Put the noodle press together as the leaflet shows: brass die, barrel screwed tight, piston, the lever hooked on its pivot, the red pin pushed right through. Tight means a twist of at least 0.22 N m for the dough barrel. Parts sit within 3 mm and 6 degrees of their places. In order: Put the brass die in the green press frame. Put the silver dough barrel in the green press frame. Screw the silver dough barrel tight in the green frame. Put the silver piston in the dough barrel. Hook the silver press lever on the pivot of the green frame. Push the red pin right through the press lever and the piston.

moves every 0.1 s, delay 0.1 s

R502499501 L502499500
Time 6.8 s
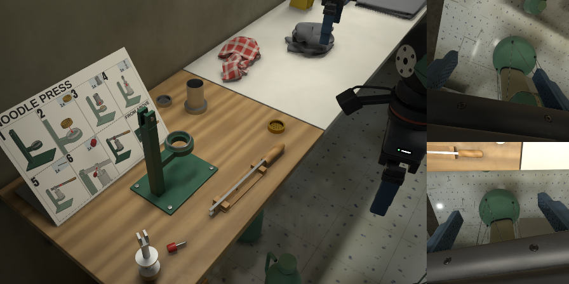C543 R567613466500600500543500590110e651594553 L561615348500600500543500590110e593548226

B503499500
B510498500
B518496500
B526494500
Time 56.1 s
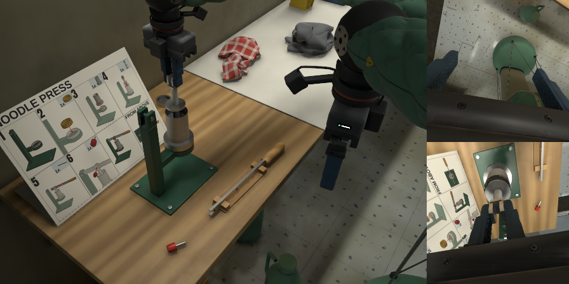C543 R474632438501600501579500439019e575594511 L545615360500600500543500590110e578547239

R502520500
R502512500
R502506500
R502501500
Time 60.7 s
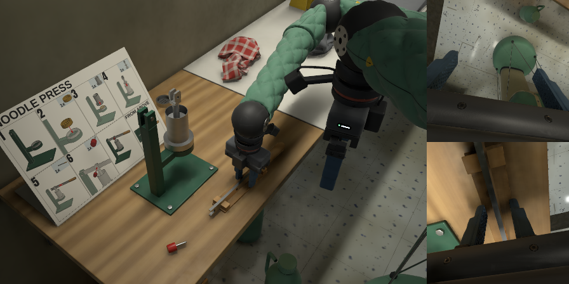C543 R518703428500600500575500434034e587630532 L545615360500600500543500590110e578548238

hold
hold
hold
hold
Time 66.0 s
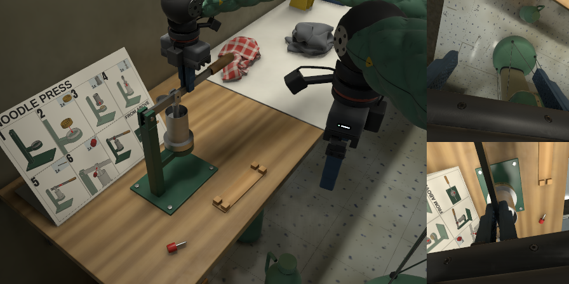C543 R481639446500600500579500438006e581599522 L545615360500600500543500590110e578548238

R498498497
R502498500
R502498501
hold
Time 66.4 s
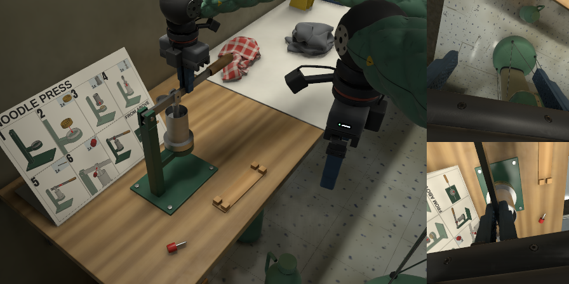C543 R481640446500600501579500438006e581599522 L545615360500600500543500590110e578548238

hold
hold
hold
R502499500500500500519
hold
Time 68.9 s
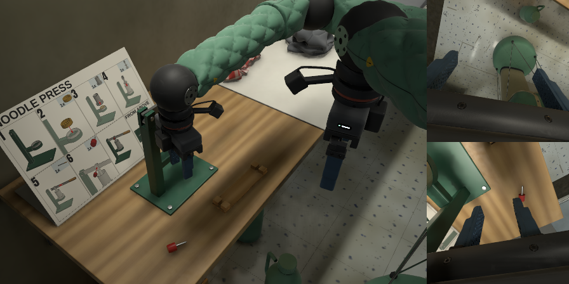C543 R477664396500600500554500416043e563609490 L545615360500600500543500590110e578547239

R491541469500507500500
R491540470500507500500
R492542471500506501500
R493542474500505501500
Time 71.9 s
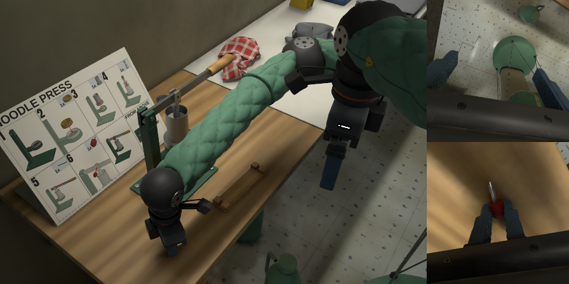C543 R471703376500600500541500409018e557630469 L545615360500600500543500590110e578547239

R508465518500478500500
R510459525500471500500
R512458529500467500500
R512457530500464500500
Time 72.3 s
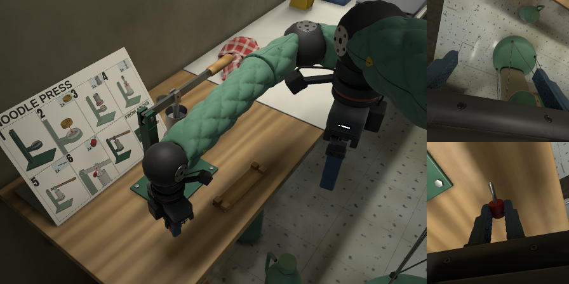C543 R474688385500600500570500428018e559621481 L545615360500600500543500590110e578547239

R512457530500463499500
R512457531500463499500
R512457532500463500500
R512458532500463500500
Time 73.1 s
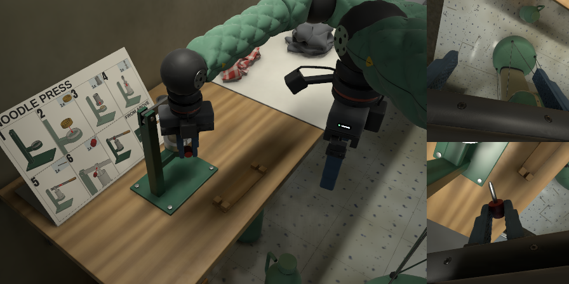C543 R483653411500600499596500529018e570604506 L545615360500600500543500590110e578547239

R508463536501463500500
R506472531500469500500
R504478526500475500500
R502491517500484500500
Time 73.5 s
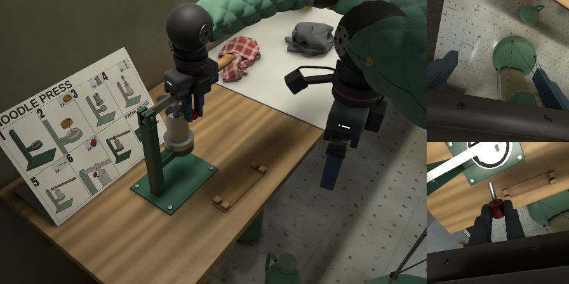C543 R486639425500600499570501572018e576600514 L545615360500600500543500590110e578547239

R502502509500492500500
hold
R501500501
hold
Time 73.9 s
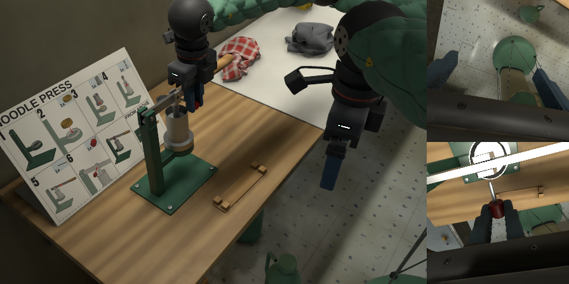C543 R486640428500600500561500579018e576601516 L545615360500600500543500590110e578548238

hold
hold
R500499502500501499500
R498499503
R497499504
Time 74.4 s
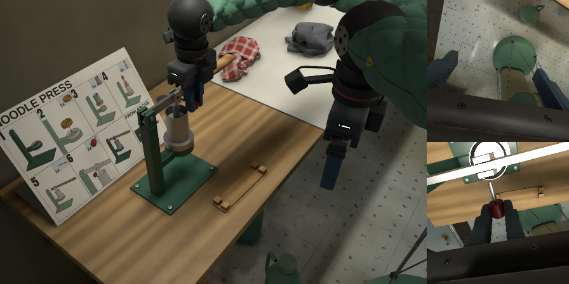C543 R485640429501600500562500578018e576601515 L545614360500600500543500590110e578547239

R497498504
R497498504
R497498504
R497498504
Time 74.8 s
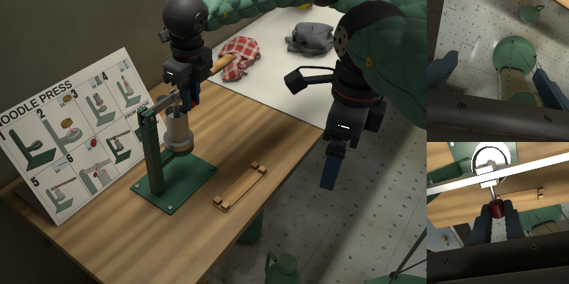C543 R483640430501600500562500578018e576601515 L545615360500600500543500590110e578547239

R497499504
R497499504
R497498504
R497498504
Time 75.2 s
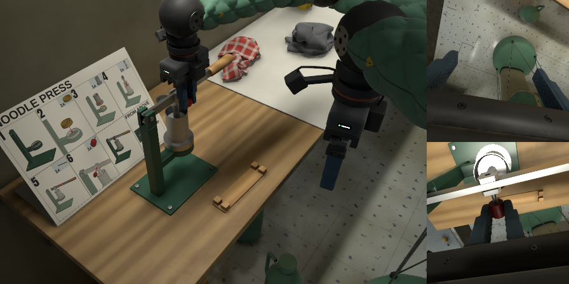C543 R481640432501600500562500578018e576601515 L545615360500600500543500590110e578547239

R497498504
R497498504
R497498504
R498499504
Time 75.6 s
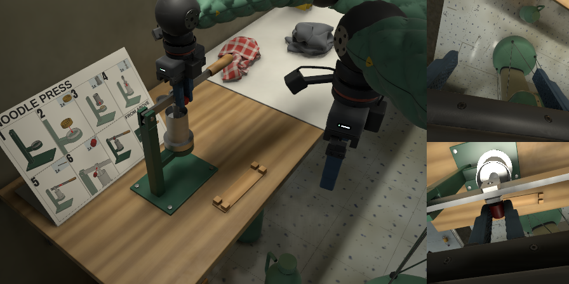C543 R479640433501600500562500578018e575601514 L545615360500600500543500590110e578547239

R498499504
hold
hold
R501498501
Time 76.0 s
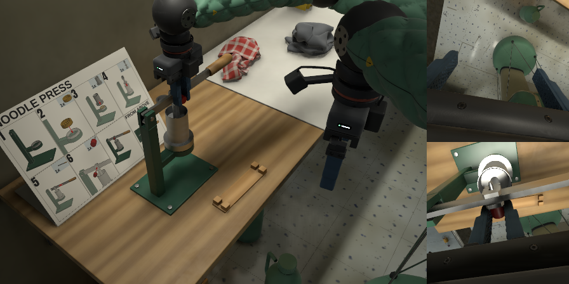C543 R478640434501600500562500578018e575601514 L545615360500600500543500590110e578547239

hold
R501498501500500500515
hold
hold
hold
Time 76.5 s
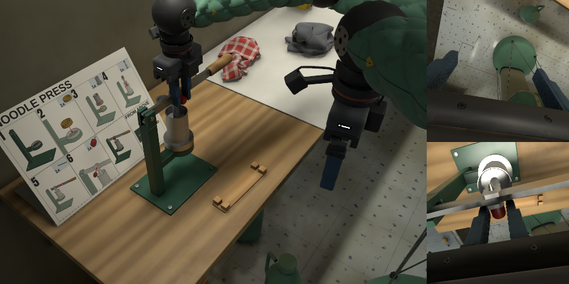C543 R478640435501600500562500578033e575601514 L545615360500600500543500590110e578547239

R502497500
R504491498
R508484496500500500536
R514478491
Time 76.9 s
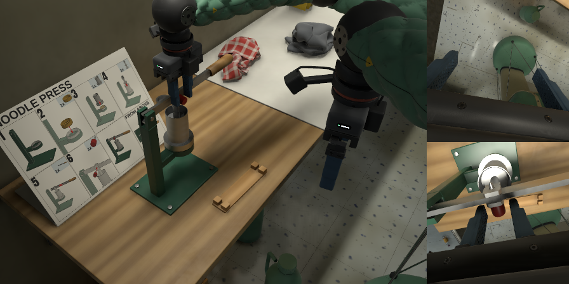C543 R479637434501600500562500578054e576600514 L545615360500600500543500590110e578547238

R522475485
R530476478
R536478474
R538481473e501489497
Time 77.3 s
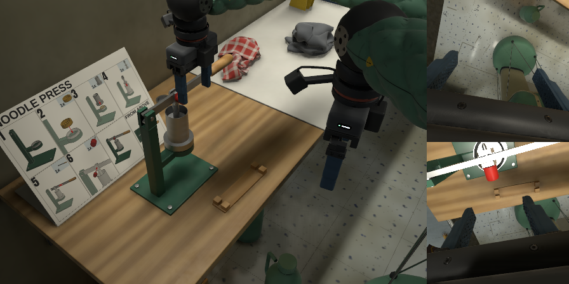C543 R490627425501600500562500578069e577595514 L545615360500600500543500590110e578547238

R535484475
R526487482
R517492489
R509496495
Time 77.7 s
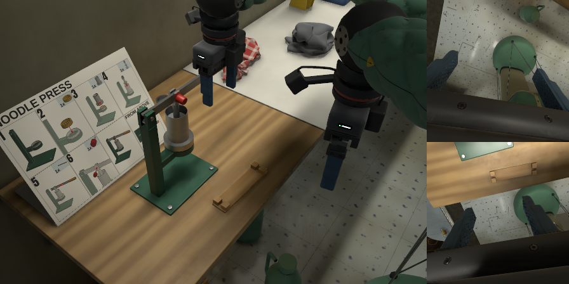C543 R501622416501600500562500578069e578590514 L545615360500600500543500590110e578547239

hold
hold
hold
hold
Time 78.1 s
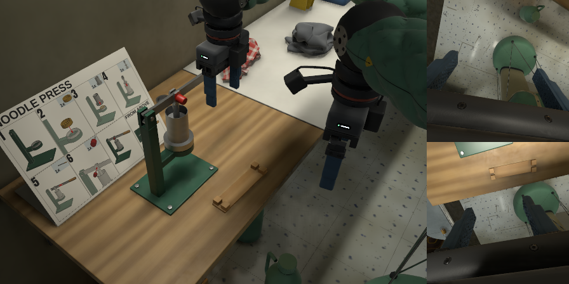C543 R502622416501600500562500578069e578590514 L545615360500600500543500590110e578547239

hold
hold
hold
hold
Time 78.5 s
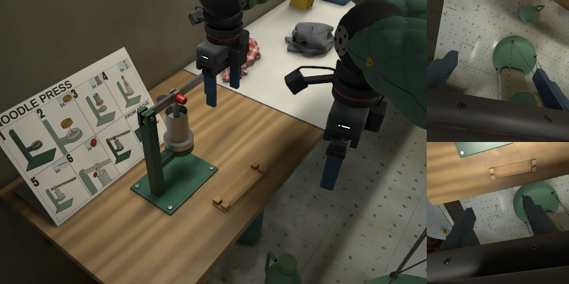C543 R502622416501600500562499578069e578590514 L545615360500600500543500590110e578547239

hold
hold
hold
hold
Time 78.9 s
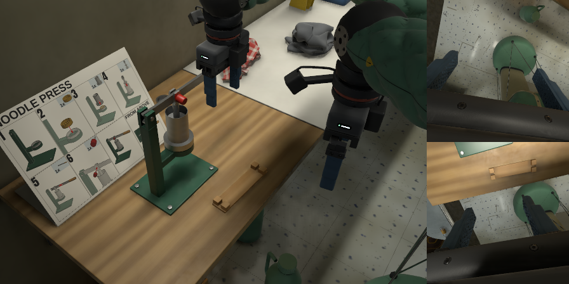C543 R502622416501600500562499578069e578590514 L545615360500600500543500590110e578547239

done
